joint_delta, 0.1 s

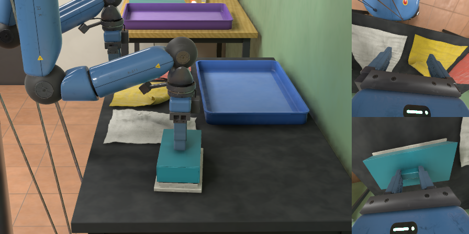R joints 6 -6 115 0 -109 8, 388 -249 83, 0 0 -100, 25 97 0, 43. L joints -4 -24 140 0 -113 -5, 277 202 139, 4 0 -100, 16 99 0, 94. Torso joints 741. Base. Camera 118 -1513 673, 19 91 -38, 98 -20 1

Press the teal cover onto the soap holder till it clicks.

R500498492500509500486
